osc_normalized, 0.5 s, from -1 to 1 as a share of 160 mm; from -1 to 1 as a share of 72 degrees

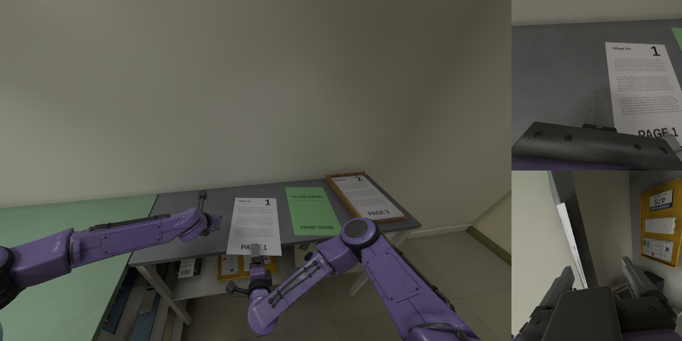R 465 -59 849, 93 -4 -36, -36 1 -93, 85. L 588 80 950, 63 -24 -74, -36 -93 -1, 0. Base. Camera 137 -13 1509, 80 -12 -59, -15 -99 0

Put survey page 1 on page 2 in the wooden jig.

[0.033, 0.008, 0.102, -0.021, -0.139, -0.059, -0.06, 0.000, 0.000, 0.000, 0.000, 0.000, 0.000, 1.00, 0.000, 0.000, 0.000]
